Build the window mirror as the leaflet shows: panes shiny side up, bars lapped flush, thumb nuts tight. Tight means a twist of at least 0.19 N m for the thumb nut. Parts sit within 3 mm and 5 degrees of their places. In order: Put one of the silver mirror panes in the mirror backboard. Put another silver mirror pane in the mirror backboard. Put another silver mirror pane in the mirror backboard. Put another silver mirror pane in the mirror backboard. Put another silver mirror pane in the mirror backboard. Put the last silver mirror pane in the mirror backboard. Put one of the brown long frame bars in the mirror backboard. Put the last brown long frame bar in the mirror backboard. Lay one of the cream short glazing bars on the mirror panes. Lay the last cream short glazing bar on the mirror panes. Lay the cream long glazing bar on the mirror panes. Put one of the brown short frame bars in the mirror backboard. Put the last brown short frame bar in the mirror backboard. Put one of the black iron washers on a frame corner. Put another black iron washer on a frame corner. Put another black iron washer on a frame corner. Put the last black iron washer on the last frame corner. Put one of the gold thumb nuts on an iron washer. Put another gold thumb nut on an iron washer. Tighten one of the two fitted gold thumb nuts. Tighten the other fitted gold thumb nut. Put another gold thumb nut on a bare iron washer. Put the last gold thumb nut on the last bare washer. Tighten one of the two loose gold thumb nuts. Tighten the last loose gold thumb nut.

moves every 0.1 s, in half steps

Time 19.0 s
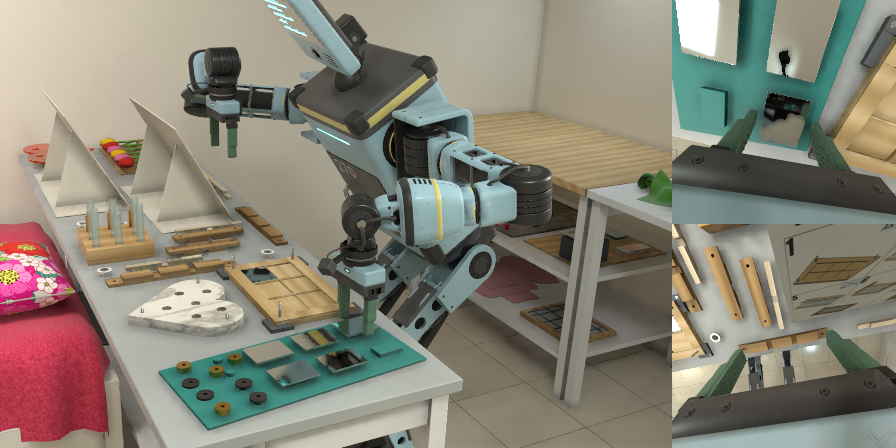C520 R437629738499600500455500589110e416610804 L516676596501600500447500585072e592611605

L500508500
hold
hold
L500500500500500500460
L500500500500500500460
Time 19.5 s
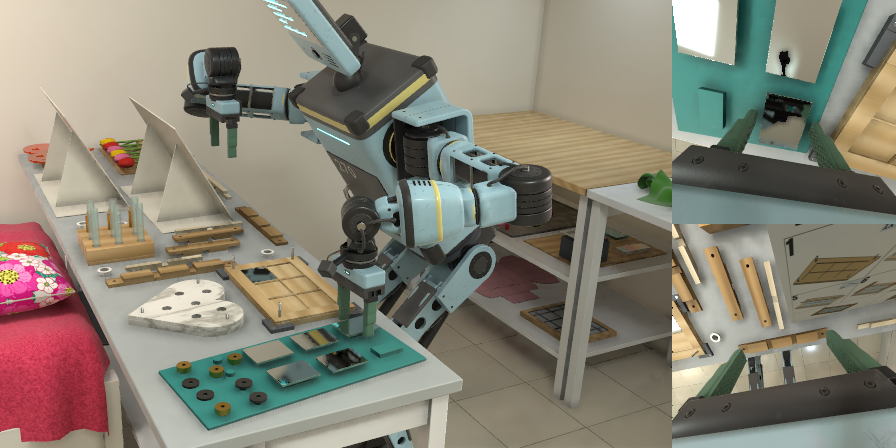C520 R437629738499600500455500589110e416610804 L516677596500600500447500585068e592611605

L500500500500500500460
L500500500500500500460
L500500500500500500490
L500500500500500500490
L500500500500500500490
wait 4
L500482500
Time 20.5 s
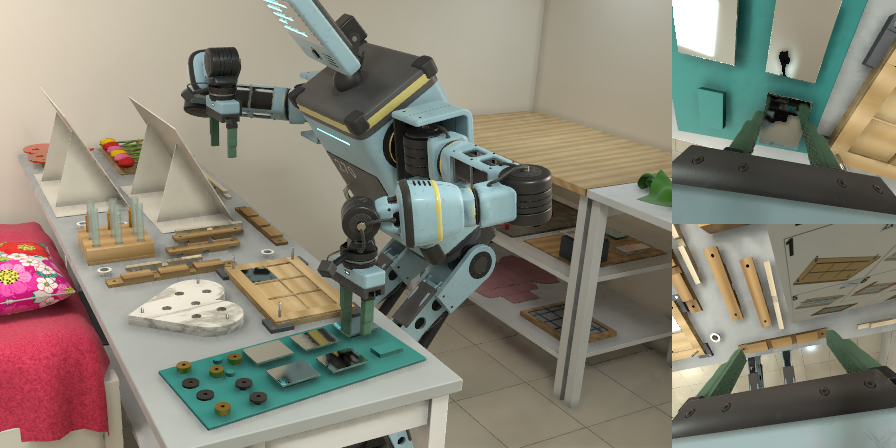C520 R437629738499600500455500589110e416610804 L516677596500600500447500585055e592611605

L500460500
L500442500500508500500
L497434506500520500500
L480448536500540500500
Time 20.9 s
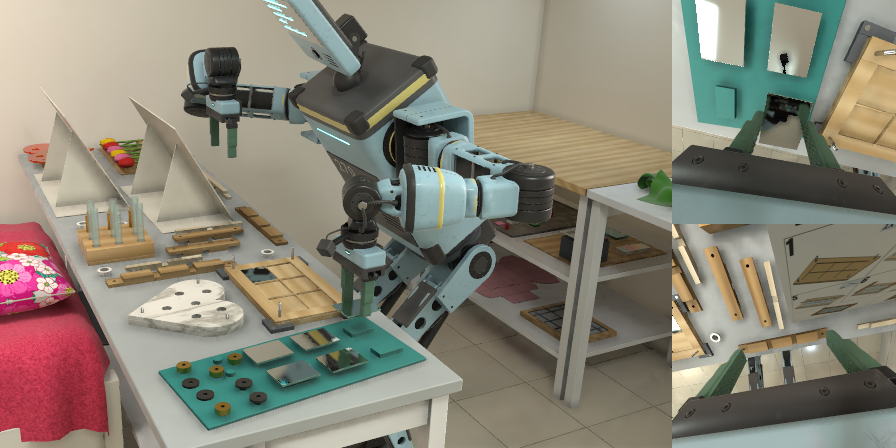C520 R437629738499600500455500589110e416610804 L516665597500600500453500588055e593610605

L461472568500558498500
L451490588500564498500
L446498596502566500500e435500473
L446500598502566500500e425494472
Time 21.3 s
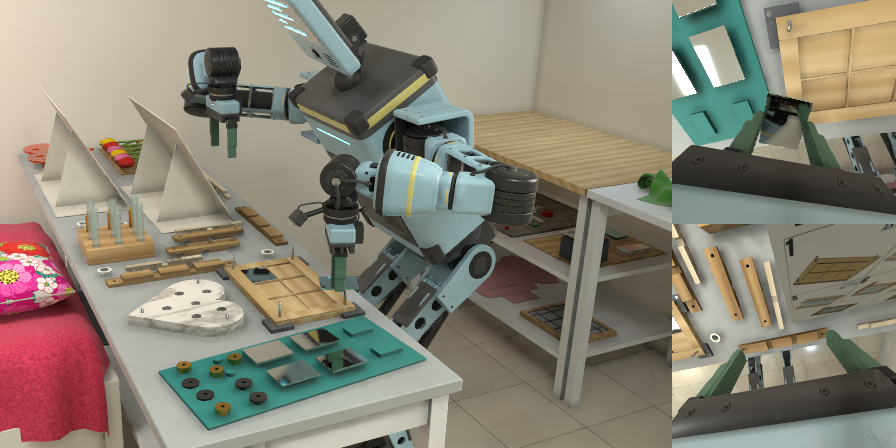C520 R437629738499600500455500589110e416609804 L506661615501600500499500600055e582610600

L446500598500566500500
L444500598500566500500
L444500598500566500500
L446500598500566500500
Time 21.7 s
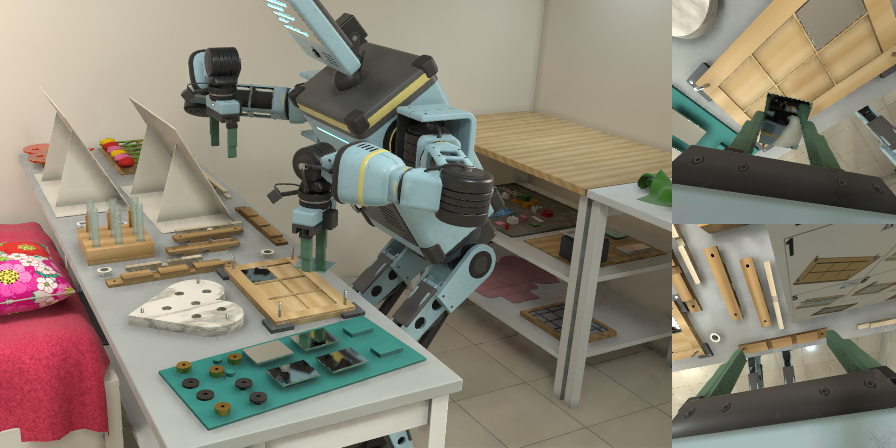C520 R437629738499600500455500589110e416609804 L496661634501600499542501591055e559610596

L446500596502566500500e378496507
L446500594502564500500e381494515
L451504588500560500500e386498524
L465520566500544502500e418510523
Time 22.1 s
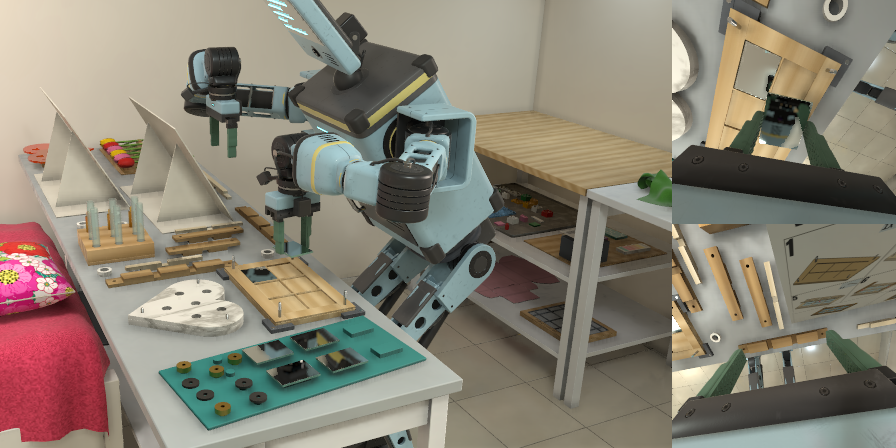C520 R437629738499600500455500589110e416609804 L483662657501600499584500554055e533609599

L478536541502526502500e452518517
L490544517502512502500
L498544502
L500526498500500500500
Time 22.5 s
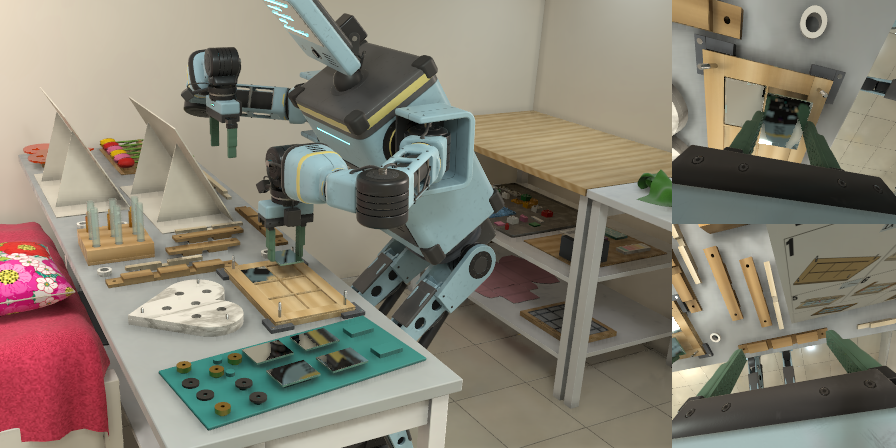C520 R437629738499600500455500589110e416609804 L480671663500600499590500543055e527614601

L500508500
hold
hold
L500510498
